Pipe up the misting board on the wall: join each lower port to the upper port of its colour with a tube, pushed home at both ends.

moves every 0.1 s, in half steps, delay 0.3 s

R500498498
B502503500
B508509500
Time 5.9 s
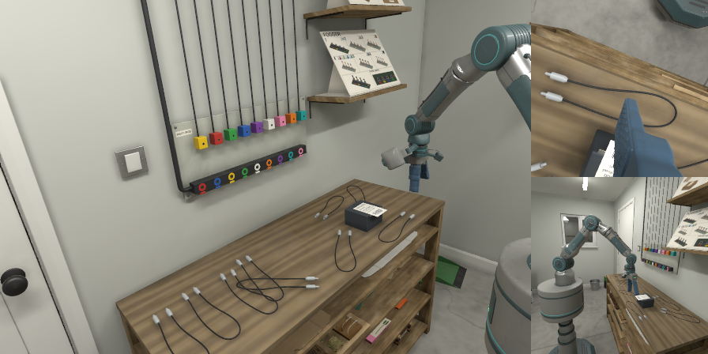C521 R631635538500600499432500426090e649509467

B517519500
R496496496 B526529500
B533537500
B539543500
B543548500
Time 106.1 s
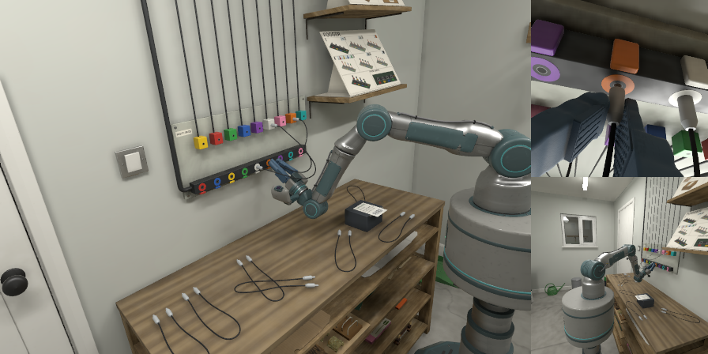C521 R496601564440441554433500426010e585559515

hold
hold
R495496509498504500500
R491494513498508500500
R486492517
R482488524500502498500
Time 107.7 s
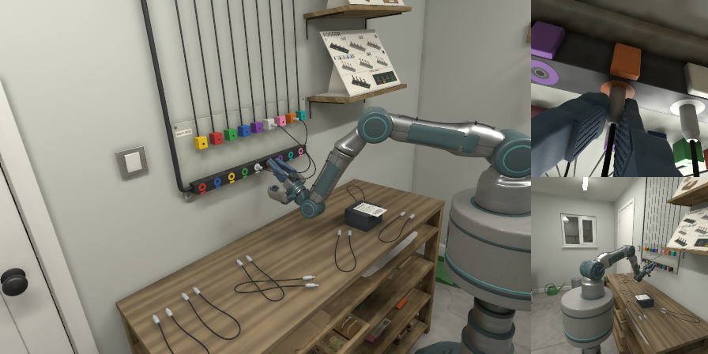C521 R495601565442441556430501428010e584561515

hold
hold
hold
R506496501
hold
hold
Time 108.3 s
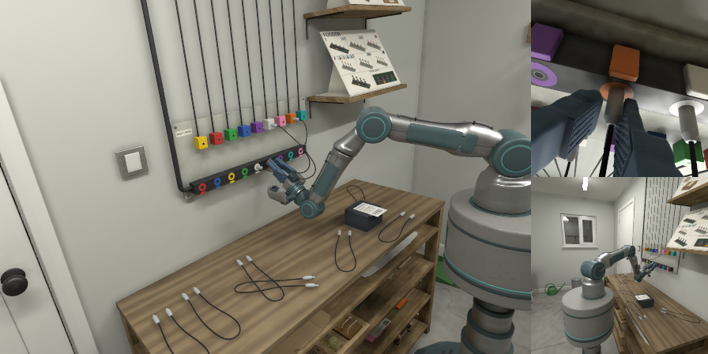C521 R494602565442441556430500428026e584561514

R510500495
R513506489
R522526478496500496500
R531544467491500493494
R542558458487500489500
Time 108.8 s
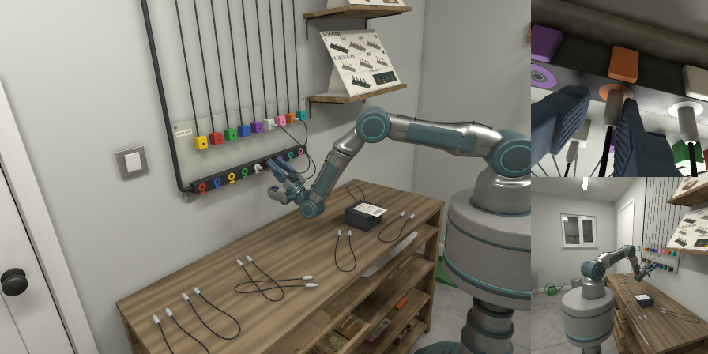C521 R495602564442442557430500428026e584561514

R548562457483502488500
R557558462475508490500
R563554466467512495500
R569552467463516495500
R571550467461516496500
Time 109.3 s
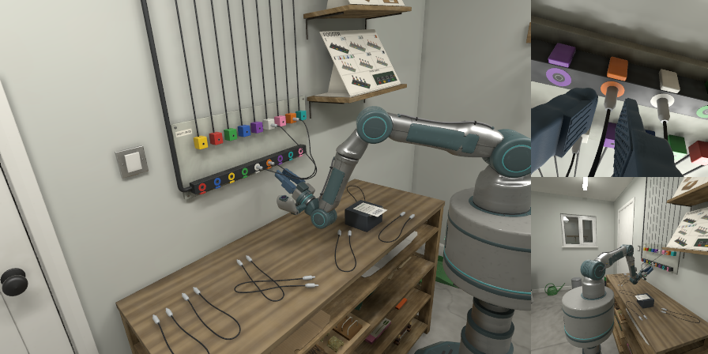C521 R504615556438453563430498429020e583558506

R569544467461518496500
R569538465463518495500
R571530463463518495500
R571522463461516496500
R572510459461516496500
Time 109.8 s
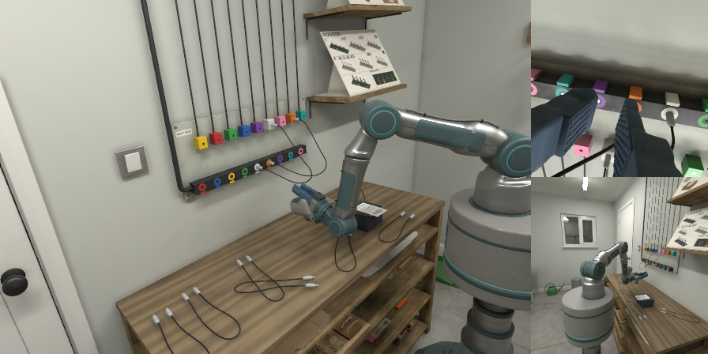C521 R521628547446479581421481442020e584550492

R574502457461518494500
R574494453463518493500
R570488453463518495500
R564490458461516496500
R559500462461516494500
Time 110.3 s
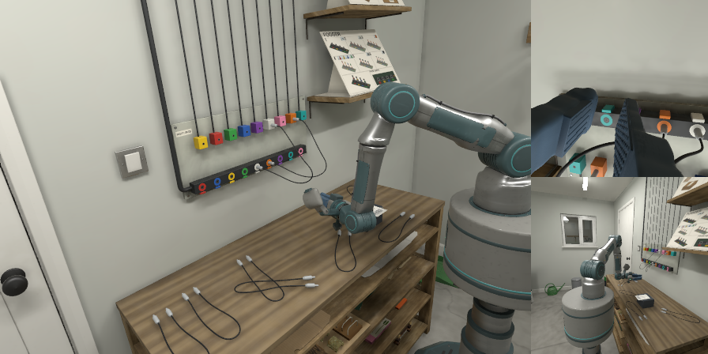C521 R539632537457509590413470462020e592533480

R555526465461516494500
R551552467463518493500
R543570486463516495500
R535576509465514495500
R531572525465514495500
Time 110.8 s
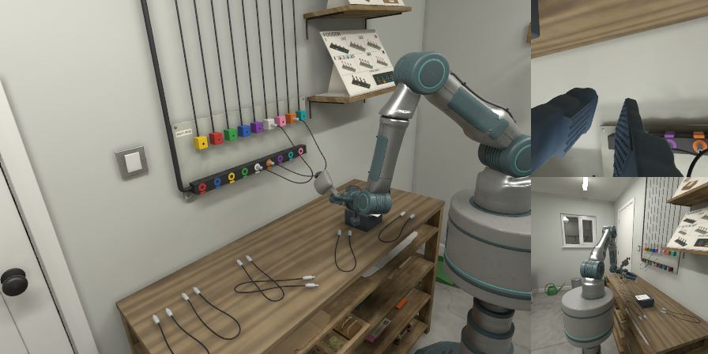C521 R554635527471540587408465485020e603519475

R529566529463516495500
R527562532461516496500
R527562534463514495500
R523552530471512495500
R516536523480508496500
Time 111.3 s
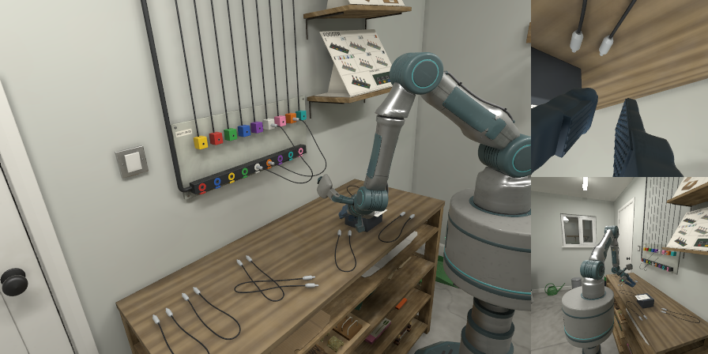C521 R562654530484566574406468508020e601521486

R509518511488504499500
hold
hold
hold
R507506505506502499500
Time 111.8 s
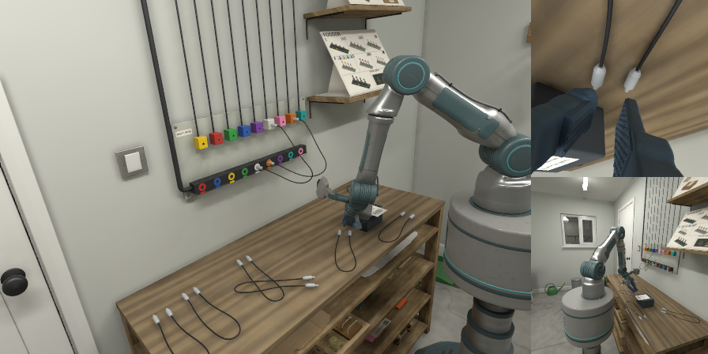C521 R566664536492579561406474522020e600522494

R509516511514504497500
R512528517522506494500
R514534521525508494500
R514534519524508496500
R511530515520506496500
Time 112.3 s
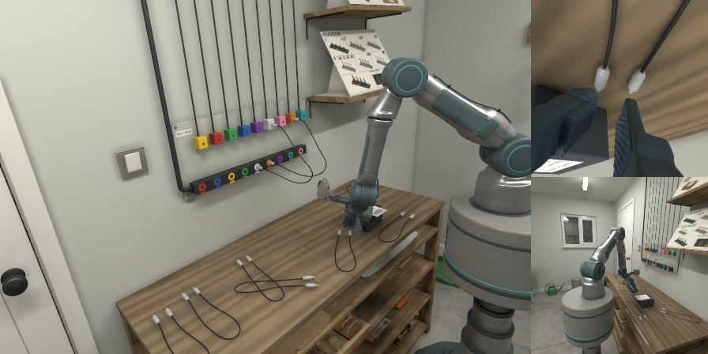C521 R567666537494576565406474522020e596528493

R509524509
R507520505504500500500
R504512504
R502508502
hold
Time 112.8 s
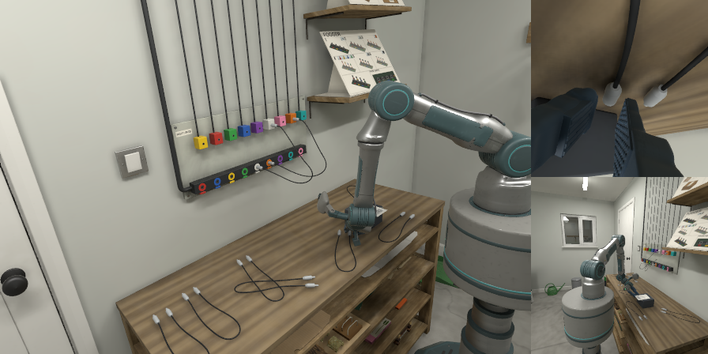C521 R569675541501565576406474522020e588540491

R500504500500500500480
hold
hold
hold
R502500502
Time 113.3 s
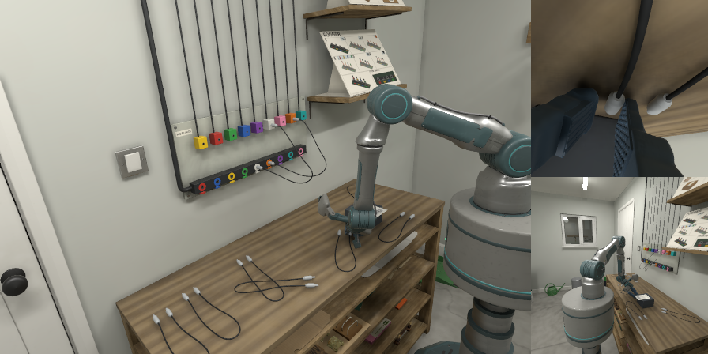C521 R569676541501564577406475522020e588541491

hold
hold
R502492500
R502484500
R502474498
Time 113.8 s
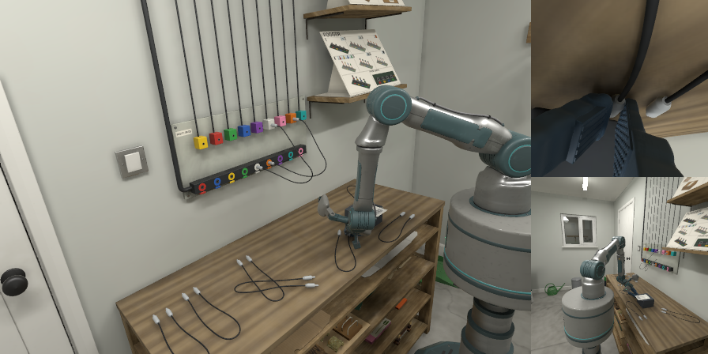C521 R569676541501564577406475522008e587542491

R504466496
R501452492
R501444490
R499446490
R501458494
